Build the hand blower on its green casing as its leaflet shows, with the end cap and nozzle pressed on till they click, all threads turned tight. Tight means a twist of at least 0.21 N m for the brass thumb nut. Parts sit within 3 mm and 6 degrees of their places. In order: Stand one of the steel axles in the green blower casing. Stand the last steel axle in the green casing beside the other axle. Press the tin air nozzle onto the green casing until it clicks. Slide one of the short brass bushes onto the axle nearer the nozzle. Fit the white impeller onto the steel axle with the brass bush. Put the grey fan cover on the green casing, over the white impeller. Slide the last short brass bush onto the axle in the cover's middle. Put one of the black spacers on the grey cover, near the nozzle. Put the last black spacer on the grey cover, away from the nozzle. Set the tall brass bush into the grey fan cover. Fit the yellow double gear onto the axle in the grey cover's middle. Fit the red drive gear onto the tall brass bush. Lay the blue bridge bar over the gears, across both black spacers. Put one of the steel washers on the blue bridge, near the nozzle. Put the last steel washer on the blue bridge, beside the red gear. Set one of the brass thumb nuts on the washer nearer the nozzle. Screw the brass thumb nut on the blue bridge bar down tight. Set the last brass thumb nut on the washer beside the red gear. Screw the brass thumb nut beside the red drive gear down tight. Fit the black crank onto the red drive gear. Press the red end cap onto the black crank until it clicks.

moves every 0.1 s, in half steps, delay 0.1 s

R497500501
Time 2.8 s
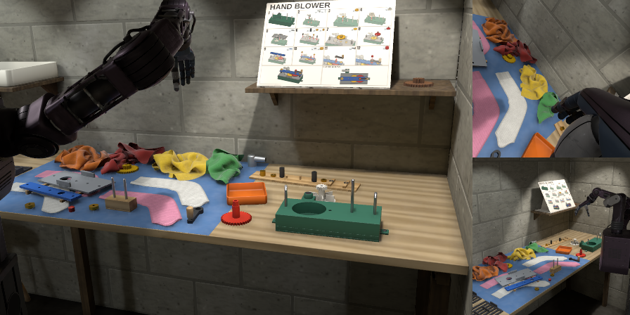C517 R461552563500600500496500600080t513490603i518589604m503590605r489590602l476588586e457528477

hold
Ri501500500r500491501l500498501
Rm501500500r500464495l502480506
Ri502500500m502500500r502446473l505455497
Rr502456456l506448473
Rl503467461
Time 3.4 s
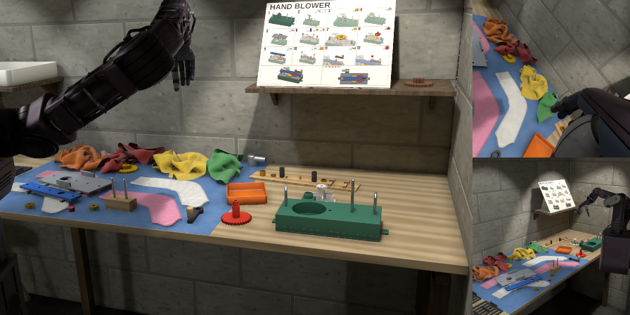C517 R461552563500600500496500600080t513490603i519589604m504590605r489554596l478566591e457528477

Rl502489470
Rl500500486
Rr500501496l501500495
Rl500501497 B498496506
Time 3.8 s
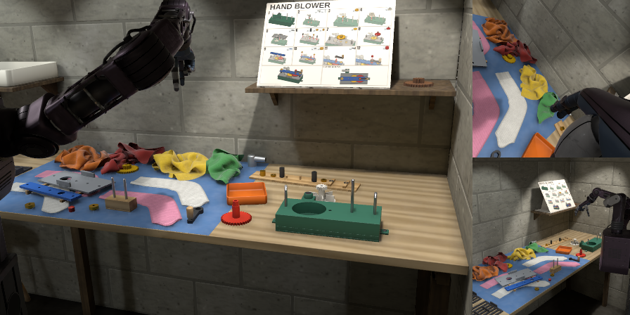C517 R461552563500600500496500600080t513489603i520589604m505590605r491533559l482532553e457528477

Rr500501497l500500499 B493487520
Rl500500499 B487475537
B482465551
B480459558
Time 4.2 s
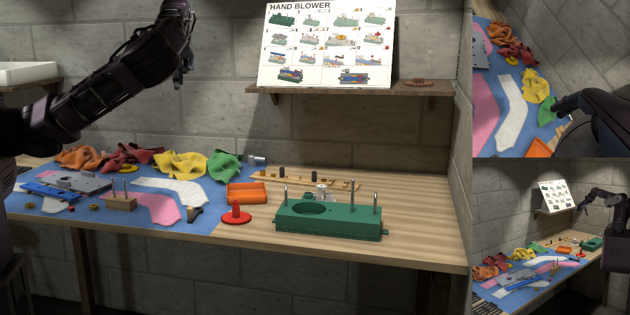C517 R460552567500600500490500599080t513489603i520589604m505590605r491534556l482533550e463528481

B480458560
B482463555
B487472541
B492483524
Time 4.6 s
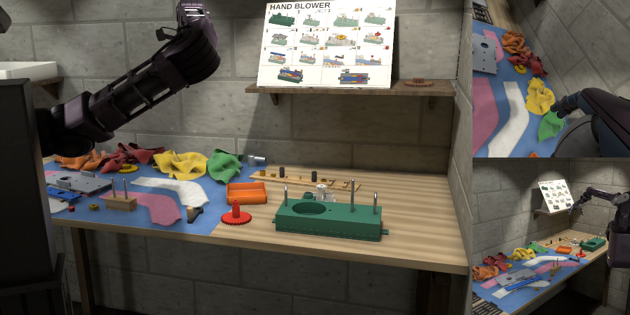C517 R464553577499600500473500596080t513489603i520589604m505590605r491534556l482532550e479528493

hold
hold
hold
hold
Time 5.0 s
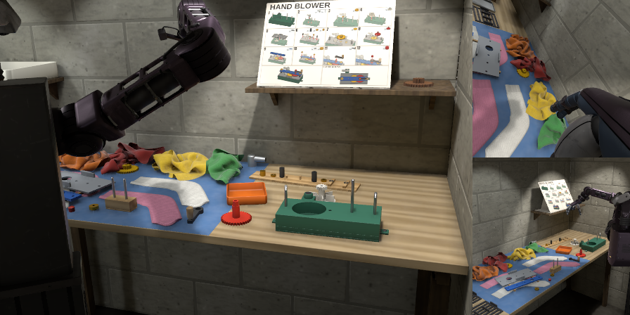C517 R462552580500600500469500595080t513489603i520589604m505590605r491534556l482532550e482528496

hold
hold
hold
hold
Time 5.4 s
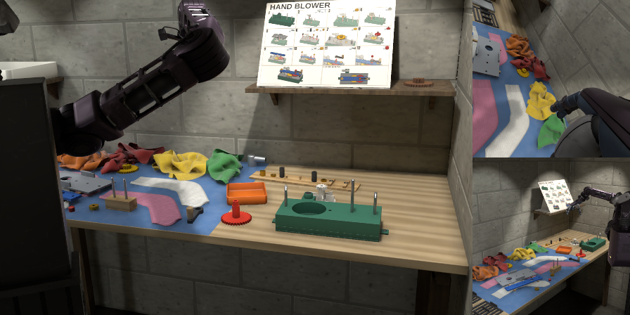C517 R463552580500600500469500595080t513489603i520589604m505590605r491534556l482532550e482528496

R479516505500506500500t500510501i500487501m500489500
R458536510500514500500t500512501i500485501m500488500
R439554516500520500500t500513501i500487500m500488500
R425564520500524500500t500512500i500489500m500488500
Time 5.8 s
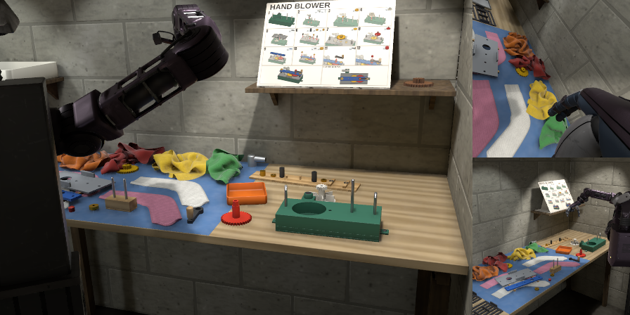C517 R459556581500600500474500596069t513497605i520578606m505581605r491534556l482532550e481526496

R420570522500524500500t500513500i500488500m500488500
R420570522500518500500t500512500i500488500m500488500e469460551
R421570525500514500500t500511500i500488500m500488500e474474565
R423570525502512501500t500510500i500495500m500489500e468478576
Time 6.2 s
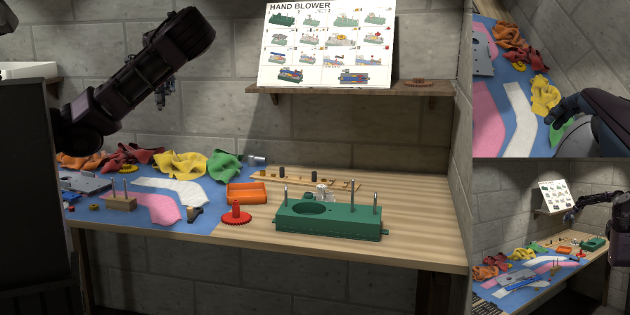C517 R442571586500600499490501599041t513512605i520564605m505567605r491534556l482532550e475517503

R422572527502508501500t500508500i500495500m500495500
R421572525502504501500t500503500m500496500
R423574525t500502499m500498499
R427576525501502503500t501510497i499493498m500493498r500500498l500501499
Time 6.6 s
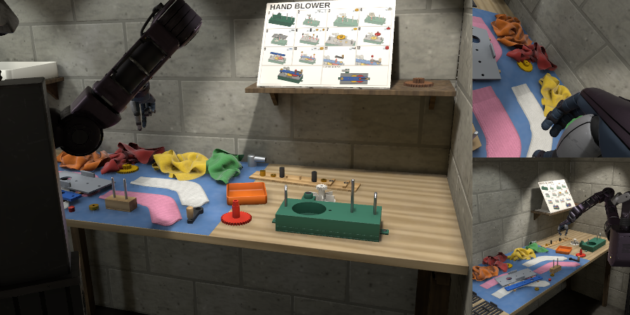C517 R426587591501600500496500600023t513521605i520557606m505558605r491534556l482532550e467513522

R430578524t500504499i500497499m500498499r500500499l501500500
R432580522502500501500t501509498i500495499m500496499r500500498l501500499
R436582519t499496501i501504501m500503501r500500501l500500501
R441580515502498501500l500500501
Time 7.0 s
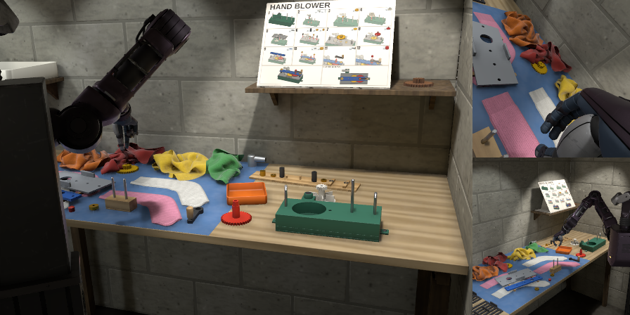C517 R413602596500600499497501600013t513527603i519552604m505553604r491534554l482533549e458520544

R455564512t499494502i500504501m500503501e472554560
R469546508e490550541
R486524503e500532519
hold
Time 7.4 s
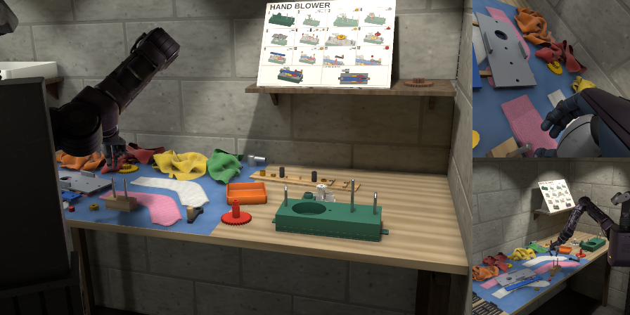C517 R401617599501600499495501600019t512524604i520556605m505556605r491534555l482533550e451530558

R498498499
hold
hold
hold
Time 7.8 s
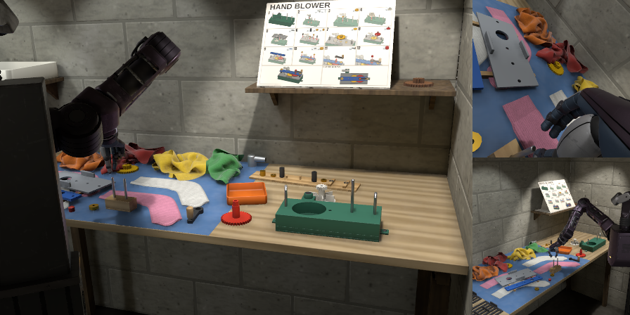C517 R400619599500600500496500600020t512523605i520556605m505556605r491534555l482533550e451532559

R501518498
R501538496
R501544496501500503500
R499540497
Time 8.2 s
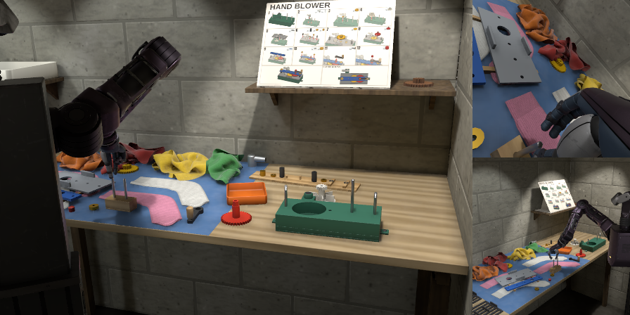C517 R401624599500600500495500600020t512523605i520556605m505556605r491534555l482533550e451535560

R499530497500500500500
R499520497
R498510499
hold
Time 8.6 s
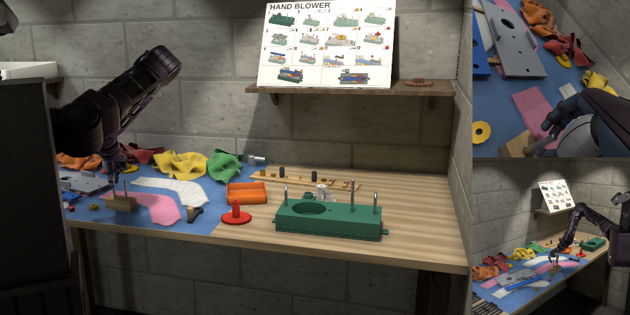C517 R401631599500600500495500600020t512523605i520556605m505556605r491534555l482533550e450540563

hold
Rt500506500i500495500m500495500
hold
Rt500506500i500494500m500495500
Rt500506500i500494500m500495500
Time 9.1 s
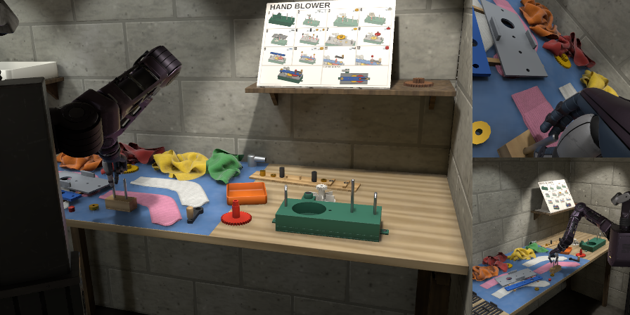C517 R401631599500600500496500600013t512527605i520552606m505552605r491534555l482533550e450541563

Rt500505500i500494500m500495500
Rt500506500i500494500m500495500
Rt500506500i500494500m500495500
Rt500504499i500498499m500499499
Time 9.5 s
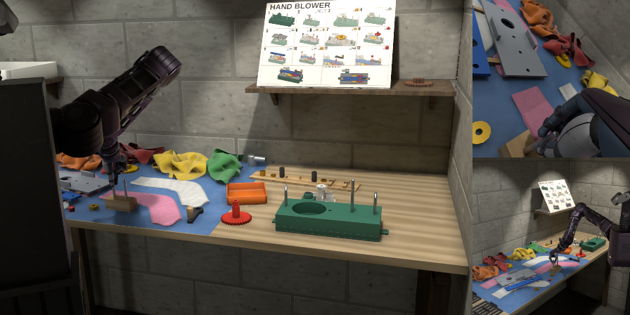C517 R401631599500600500496500600002t512532605i520546606m505547605r491534555l482533550e450541563

R499500497t501506497i499497498m500498498r500500498l500500499
Ri499499499l500500498
Ri500501499r500500497
Rl501500498
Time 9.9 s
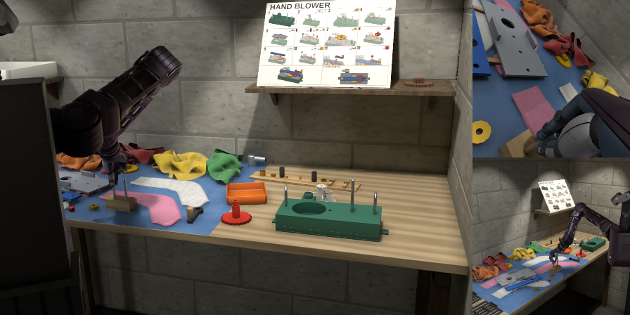C517 R401631599500600500496500600000t512532605i520542606m505546605r491534554l482533549e450541563

hold
Ri500501499r500501498l500501498
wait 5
R497498497
hold
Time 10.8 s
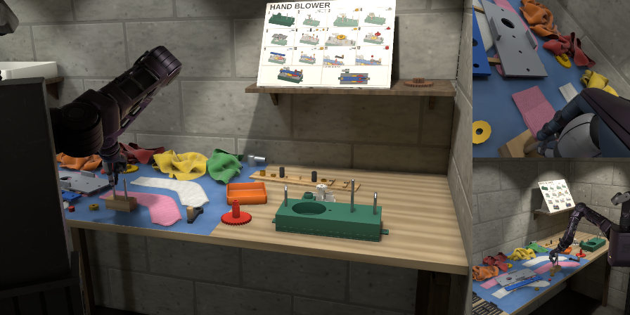C517 R401631599500600500496500600000t512532605i520542606m505546605r492535551l482534546e450541563

R498498499
hold
R498490499
R499476497
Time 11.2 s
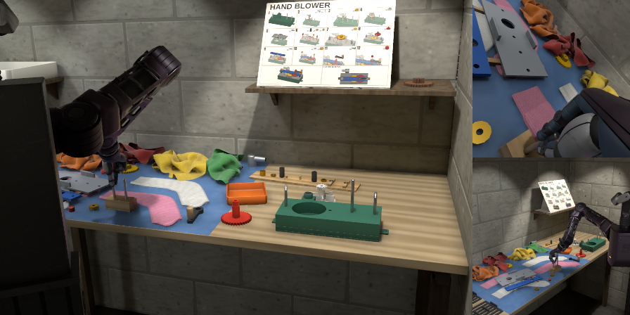C517 R400631599500600500496500600000t512532605i520542606m505546605r492535551l482534546e450541563

R499462497
R499458497
R499460497
R498464499
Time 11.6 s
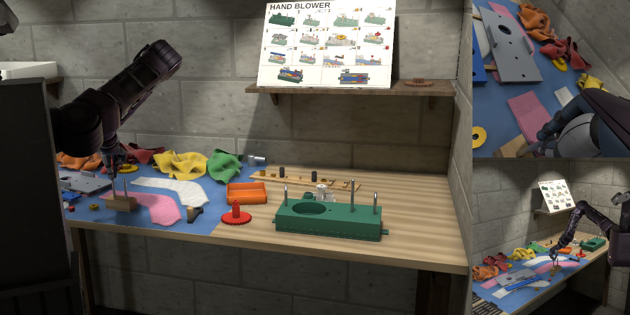C517 R401624599500600500496500600000t512532605i520542606m505546605r492535551l482534546e451536560

R498474499
hold
hold
hold
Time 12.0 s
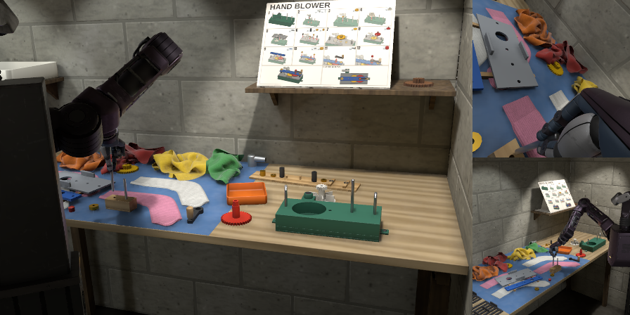C517 R401618599499600500496500600000t512532605i520542606m505546605r492535551l482534546e452532558

R498498499
R501496498
R517490500
R537482503500502500500
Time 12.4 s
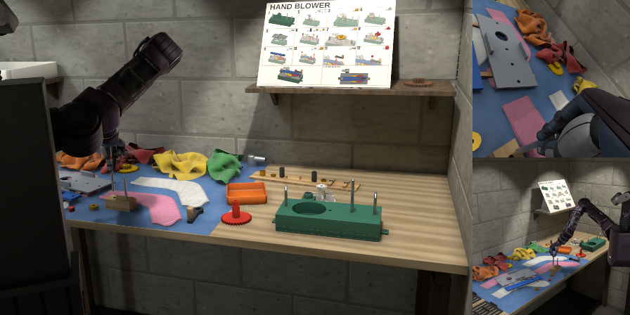C517 R401618599500600500495500600000t512532605i520542606m505546605r492535551l482534546e452532558

R559480508500506500500t503506499i500502500
R573484509500510500500
R580490508500512500500e555506454
R583494504501512498500e551506452
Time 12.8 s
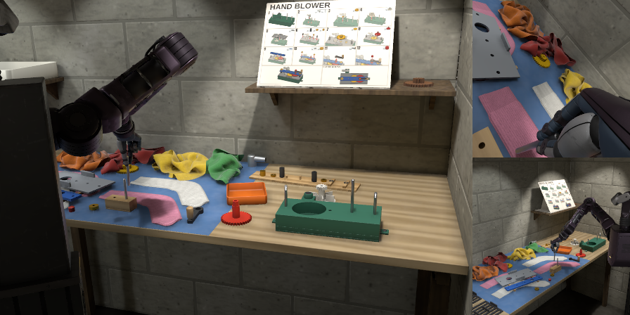C517 R415615601499600500501500600000t513532605i519543606m505547605r492535551l482534546e462532550

R585494501501512498500
R587494500501514498500t500506498i500501500
R586496497501514498500e540510448
R586496493499514497500e528496451
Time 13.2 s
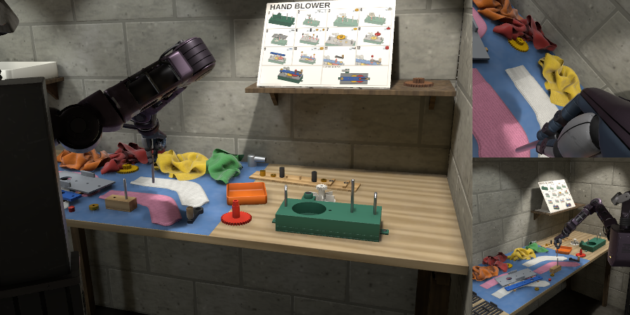C517 R434614601499600501510500599000t513533605i519543606m505547605r492535551l482534546e473535539

R584496490499514497500e518486456
R585496488501514498500e510480459
R586496486501514498500
R585496482500514500500
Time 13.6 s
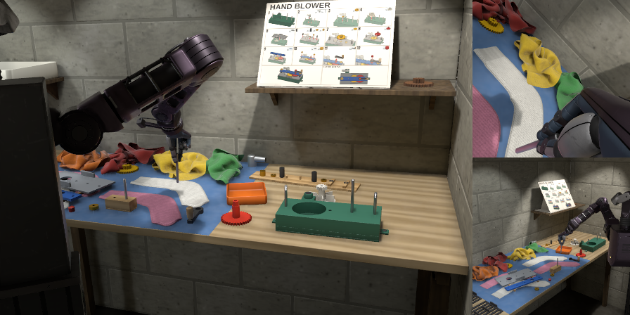C517 R453613599499600501520500598000t513533605i519543606m505547605r492535551l482534546e478533529

R586496480498514499500
R585496477499512497500
R583498477501512498500
R582498474501512498500
